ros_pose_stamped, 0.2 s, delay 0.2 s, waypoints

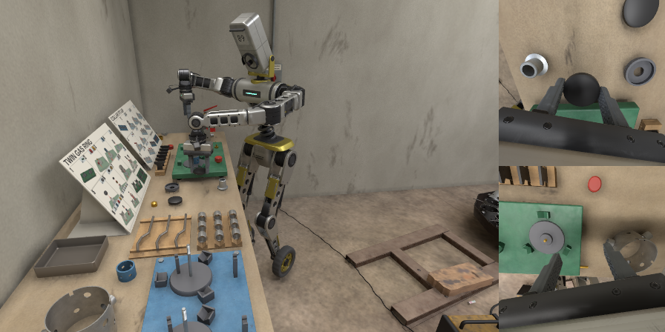R 291 -310 205, 0 0 -100, -41 -91 0, 66. L 560 106 85, 0 0 -100, 57 -82 0, 53. Base. Camera 1240 966 571, -69 -60 -40, -66 75 1
right_pose: {position: {x: 0.2905, y: -0.3102, z: 0.2053}, orientation: {x: -0.978, y: 0.210, z: 0.000, w: 0.000}}
right_gripper: {position: 0.0661}
left_pose: {position: {x: 0.5600, y: 0.1065, z: 0.0847}, orientation: {x: 0.954, y: 0.299, z: 0.002, w: 0.001}}
left_gripper: {position: 0.0528}
base: {forward: 0.0000, left: 0.0000, turn_left: 0.000}

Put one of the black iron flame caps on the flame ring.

right_pose: {position: {x: 0.2903, y: -0.3104, z: 0.2053}, orientation: {x: -0.978, y: 0.210, z: 0.000, w: 0.000}}
left_pose: {position: {x: 0.5259, y: 0.0506, z: 0.1487}, orientation: {x: 0.954, y: 0.300, z: 0.001, w: 0.000}}
left_gripper: {position: 0.0428}
